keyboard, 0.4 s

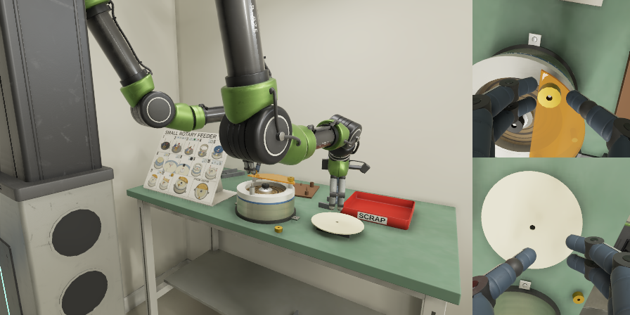R 299 310 811, 0 100 0, -29 0 -96, 31, tips 0 -25 145, 12 24 147, -12 24 147. L 68 268 1070, -3 100 -5, 53 5 84, 31, tips 0 25 146, 12 -23 147, -12 -23 146. Base. Camera 409, 0 20 98, 100 1 0

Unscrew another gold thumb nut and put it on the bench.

R> x1 L> a1 f1 s1 q1 x11 thumb 0 -6 0 index 0 8 0 middle 0 4 0
